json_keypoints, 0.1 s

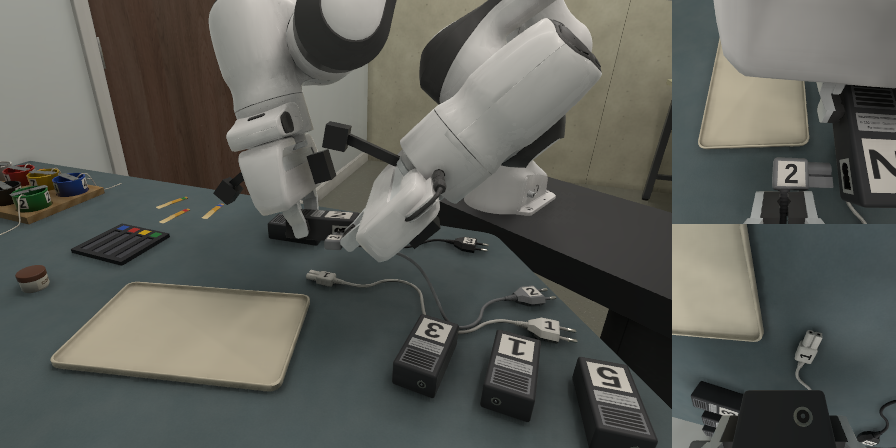R 637 -233 99, -10 34 -94, -69 -70 -17, 45. L 631 -136 116, 55 -45 -71, -69 -72 -7, 5. Camera 889 221 341, -49 -75 -43, -83 55 -2
{"right": {"points": [649.5, -273.4, 211.1, 659.6, -210.5, 104.4, 614.6, -255.8, 93.2]}, "left": {"points": [565.1, -82.8, 200.5, 622.4, -145.3, 114.6, 639.4, -127.4, 116.5]}}

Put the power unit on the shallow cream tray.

{"right": {"points": [649.6, -273.6, 211.5, 656.1, -214.1, 103.9, 618.1, -252.4, 94.4]}, "left": {"points": [563.6, -83.7, 201.4, 622.4, -144.9, 116.0, 636.2, -130.3, 117.4]}}
